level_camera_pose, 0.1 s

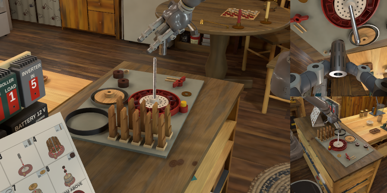R 78 504 1456, -39 83 40, -75 -4 -66, 26, tips 0 -27 175, 30 98 175, 0 23 178, -30 100 174. Base. Camera 806, 0 46 89, 100 -1 0
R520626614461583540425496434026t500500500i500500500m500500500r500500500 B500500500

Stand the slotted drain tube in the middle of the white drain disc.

R513621607465583544419496442011t500513496m500479492
